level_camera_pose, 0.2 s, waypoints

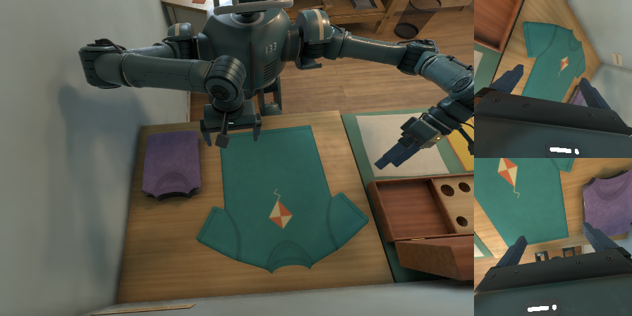R -32 513 302, 0 100 0, -99 0 -11, 110. L 371 544 240, -48 79 -38, -75 -59 -30, 110. Base. Camera 1566, -3 90 43, 100 4 0
R492628325500600500401500489110 L593636310452579462425441470110 B500500500

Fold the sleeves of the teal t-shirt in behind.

L580636303456583466418448477110
